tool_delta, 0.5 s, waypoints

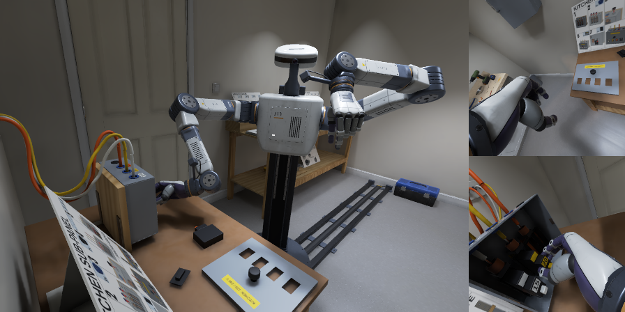R -272 405 684, -66 36 -66, -71 -1 70, 18, tips 15 28 124, 23 61 125, 6 61 125, -10 43 56, -22 42 51. L 285 158 632, 0 100 0, 7 0 100, 26, tips 15 -19 125, 15 -75 125, 6 -43 74, -10 -40 66, -22 -39 59. Base. Camera 497, 1 32 95, 100 -4 0

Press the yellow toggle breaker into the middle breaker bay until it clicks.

R505500513500503500485t502524492i498489496m499486493r500500500l500500500 L500500500500500500501t500500500i500500500m500500500r500500500l500500500
